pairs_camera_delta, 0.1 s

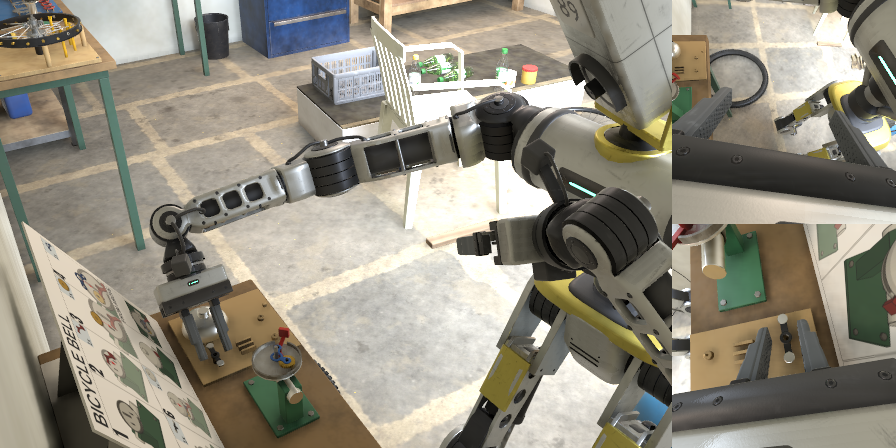R -192 196 1035, 36 93 -10, -86 29 -41, 30. L 210 19 779, -14 6 99, 98 -11 14, 110. Camera 1621, -1 -83 -56

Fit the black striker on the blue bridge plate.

R: position x=+0 y=+2 z=+1 rotation rx=+0.0 ry=+0.0 rz=+0.1 | L: position x=+0 y=+0 z=+0
